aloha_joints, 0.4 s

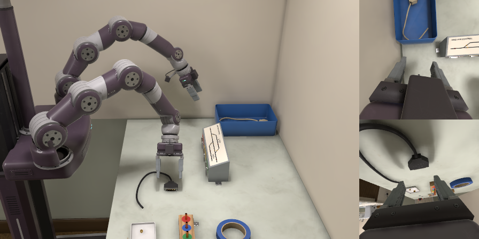R joints -25 56 3 90 142 -59 -31, 459 -132 69, -7 -61 -79, 99 -10 0, 74. L joints 16 33 17 77 21 26 -50, 618 313 194, 48 -3 -88, -27 -95 -12, 66. Torso joints 699. Base. Camera 404 -1249 958, 7 86 -50, 100 -8 0
[0.280, 0.575, 0.304, 1.349, 0.362, 0.461, -0.879, 0.70, -0.439, 0.980, 0.059, 1.567, 2.479, -1.031, -0.539, 0.79, 0.699, 0.000, 0.000, 0.000]

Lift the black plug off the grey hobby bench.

[0.280, 0.575, 0.304, 1.348, 0.363, 0.462, -0.880, 0.70, -0.450, 1.004, 0.052, 1.538, 2.475, -1.058, -0.553, 0.79, 0.699, 0.000, 0.000, 0.000]
